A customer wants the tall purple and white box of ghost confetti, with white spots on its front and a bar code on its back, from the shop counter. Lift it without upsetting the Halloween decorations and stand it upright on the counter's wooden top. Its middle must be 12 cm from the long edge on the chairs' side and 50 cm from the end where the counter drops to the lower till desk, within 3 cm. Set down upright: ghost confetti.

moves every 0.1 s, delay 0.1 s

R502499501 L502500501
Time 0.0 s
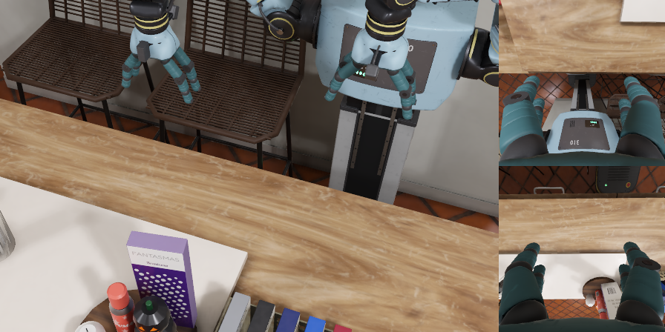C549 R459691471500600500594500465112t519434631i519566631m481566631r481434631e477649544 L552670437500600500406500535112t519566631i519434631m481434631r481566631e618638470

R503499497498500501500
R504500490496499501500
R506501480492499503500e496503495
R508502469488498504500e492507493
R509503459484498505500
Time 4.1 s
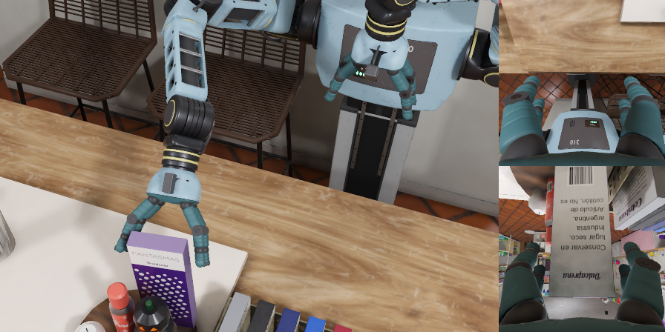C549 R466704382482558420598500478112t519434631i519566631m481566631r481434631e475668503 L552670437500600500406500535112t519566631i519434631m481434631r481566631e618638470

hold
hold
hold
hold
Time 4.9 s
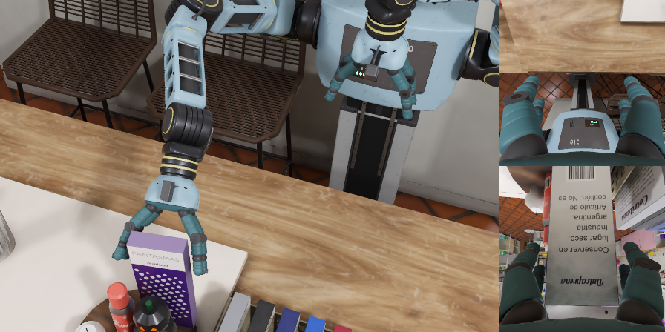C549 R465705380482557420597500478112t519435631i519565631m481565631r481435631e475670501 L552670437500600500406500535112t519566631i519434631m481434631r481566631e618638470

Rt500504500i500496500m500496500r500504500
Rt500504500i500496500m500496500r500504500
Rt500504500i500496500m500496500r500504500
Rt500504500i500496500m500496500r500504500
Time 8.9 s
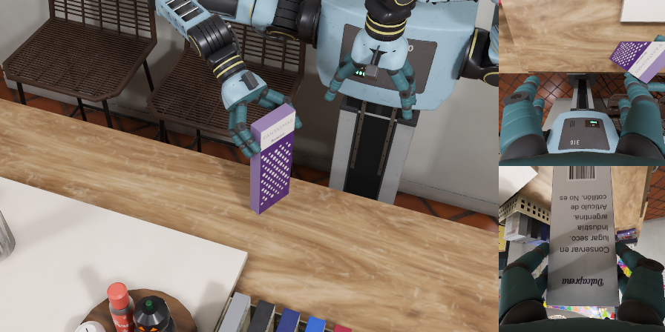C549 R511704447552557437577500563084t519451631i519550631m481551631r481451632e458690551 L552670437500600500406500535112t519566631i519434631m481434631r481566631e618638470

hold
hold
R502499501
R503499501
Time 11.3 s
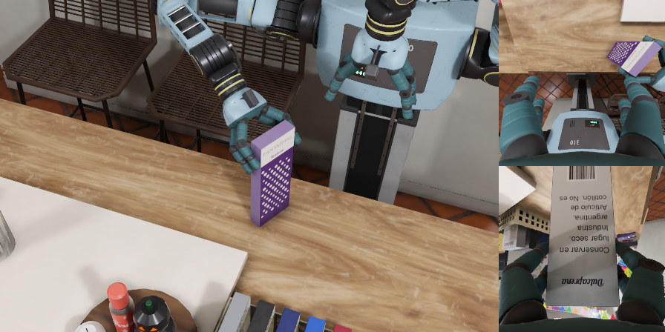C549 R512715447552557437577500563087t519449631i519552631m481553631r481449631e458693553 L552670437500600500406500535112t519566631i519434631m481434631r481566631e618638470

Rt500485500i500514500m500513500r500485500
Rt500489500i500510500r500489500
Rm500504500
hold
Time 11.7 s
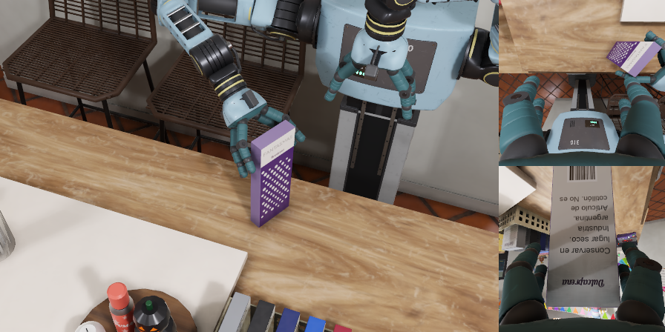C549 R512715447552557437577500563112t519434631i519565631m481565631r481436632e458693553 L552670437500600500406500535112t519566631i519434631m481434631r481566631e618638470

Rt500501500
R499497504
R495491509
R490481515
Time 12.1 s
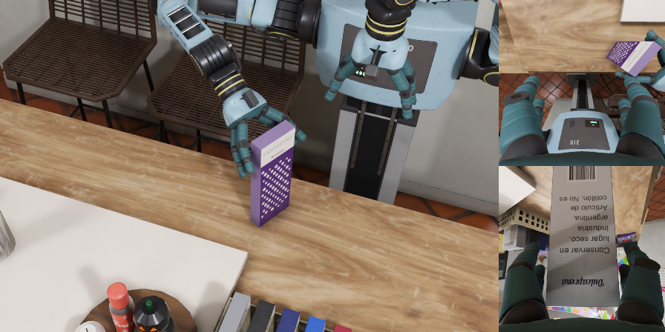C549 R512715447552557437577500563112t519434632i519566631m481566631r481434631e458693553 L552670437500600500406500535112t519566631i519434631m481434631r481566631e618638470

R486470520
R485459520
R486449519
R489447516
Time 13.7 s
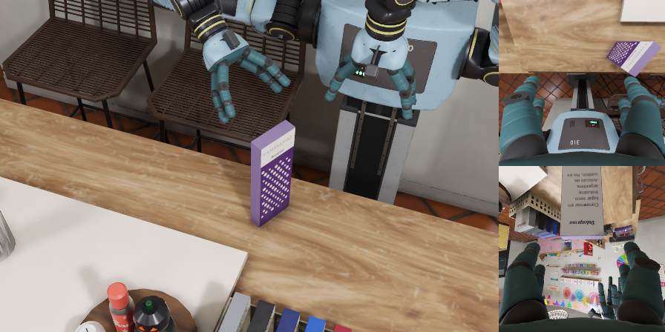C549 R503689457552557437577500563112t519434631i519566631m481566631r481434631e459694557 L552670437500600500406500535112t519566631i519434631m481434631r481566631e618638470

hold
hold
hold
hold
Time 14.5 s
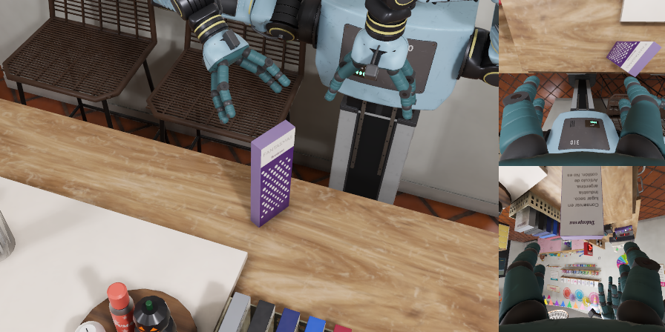C549 R503689457552557437577500563112t519434631i519566631m481566631r481434631e459694557 L552670437500600500406500535112t519566631i519434631m481434631r481566631e618638470

done
